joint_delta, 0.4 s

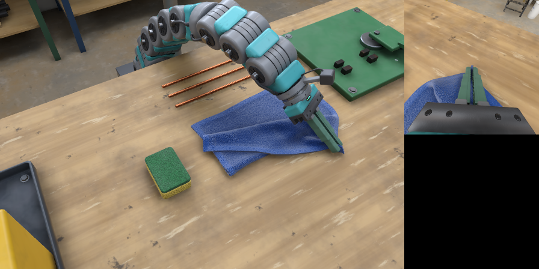R joints 7 10 -7 9 31 23 160, 766 167 917, 69 34 -64, 44 -90 0, 4. Torso joints 201. Camera 1016 -288 1514, -55 29 -78, 48 88 -2

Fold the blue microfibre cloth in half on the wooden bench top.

R488490509499510507487496
